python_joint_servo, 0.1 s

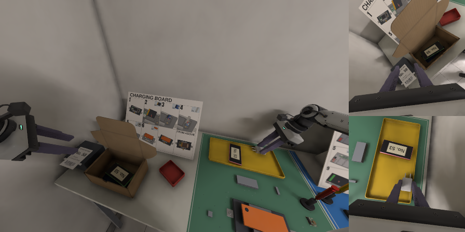R joints 53 86 -68 66 -64 71 -83, 401 -599 883, 20 29 -94, 82 -57 0, 35. L joints 54 51 -31 105 -107 90 -35, 551 249 1048, 43 -32 -85, -88 -36 -31, 52. Torso joints 395. Base. Head -18 35. Camera 154 -27 1381, 78 -25 -57, -31 -95 0
right.servo_j([0.924, 1.505, -1.195, 1.150, -1.123, 1.242, -1.445])
right.gripper.move(0.035)
left.servo_j([0.941, 0.883, -0.548, 1.828, -1.872, 1.570, -0.608])
left.gripper.move(0.052)
torso.move(0.395)
base.move(0.000, 0.000, 0.000)
head.move(-0.312, 0.610)

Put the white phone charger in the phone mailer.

right.servo_j([0.943, 1.526, -1.177, 1.182, -1.138, 1.269, -1.417])
right.gripper.move(0.025)
left.servo_j([0.940, 0.884, -0.547, 1.829, -1.871, 1.569, -0.608])
head.move(-0.311, 0.610)
